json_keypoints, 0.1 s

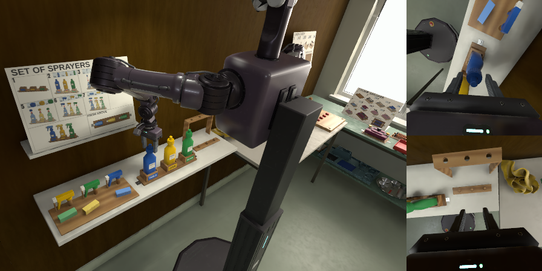R 413 -299 1052, 18 0 -98, -1 -100 0, 40. L 434 176 991, 2 -8 -100, 96 30 -1, 52. Base. Camera -351 731 1691, 55 -65 -53, -70 -70 13
{"right": {"points": [391.6, -299.2, 1170.3, 413.8, -269.4, 1052.3, 413.1, -329.4, 1052.3]}, "left": {"points": [432.5, 185.7, 1110.7, 469.1, 186.9, 990.8, 399.9, 165.4, 991.3]}, "base": [0.0, 0.0, 0.000]}

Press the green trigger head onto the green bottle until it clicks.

{"right": {"points": [391.6, -299.2, 1170.3, 413.7, -269.5, 1052.3, 413.0, -329.6, 1052.3]}, "left": {"points": [429.3, 192.6, 1137.2, 465.5, 198.7, 1017.3, 398.9, 170.2, 1017.7]}, "base": [-0.1, 0.0, 0.000]}
